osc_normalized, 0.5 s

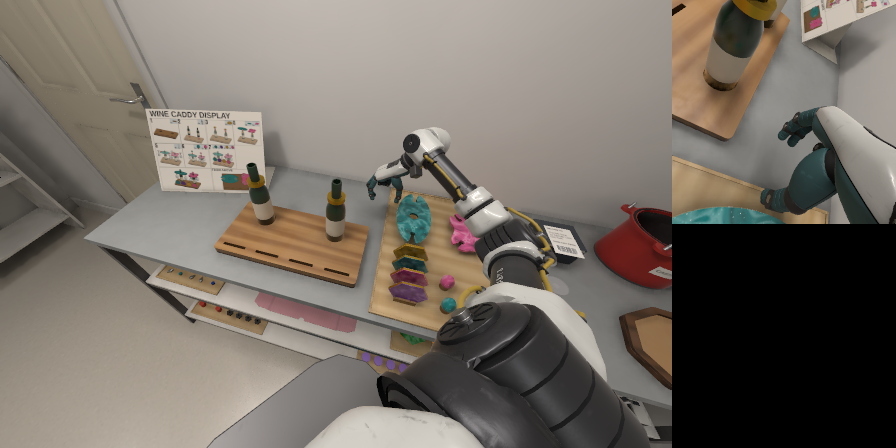R 460 -526 123, -7 -7 -100, 84 53 -10, 63, tips 15 8 125, 24 86 126, 6 85 125, -10 40 66, -21 39 60. Base. Head -35 45. Camera 83 -53 622, 54 -40 -74, -57 -82 3

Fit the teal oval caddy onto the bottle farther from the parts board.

[-0.320, -0.457, -0.236, 0.011, 0.011, 0.049, -0.30, 0.000, 0.000, 0.000, 0.000, 0.000, 0.000, 0.000, 0.000, 0.000, 0.000, 0.000, 0.000, 0.000, 0.000, 0.000, 0.000, 0.000, 0.000, 0.000, 0.000]
